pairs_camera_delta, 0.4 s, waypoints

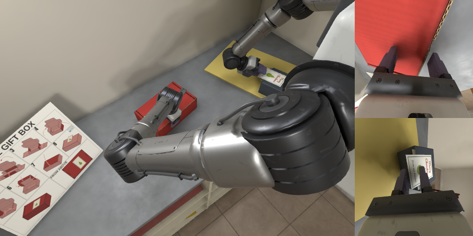R 398 -221 1045, 90 27 33, 38 -17 -91, 26. L -41 -4 969, -9 39 92, 70 68 -22, 73. Base. Camera 880, -8 -55 -83

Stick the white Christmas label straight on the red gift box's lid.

R: position x=+2 y=-4 z=-10 rotation rx=+0.0 ry=+0.0 rz=+0.0 grip=-26 | L: position x=+0 y=+0 z=+1 rotation rx=-0.1 ry=+0.1 rz=-0.1 grip=-1 | base forward=+0 left=+0 turn_left=+0.0
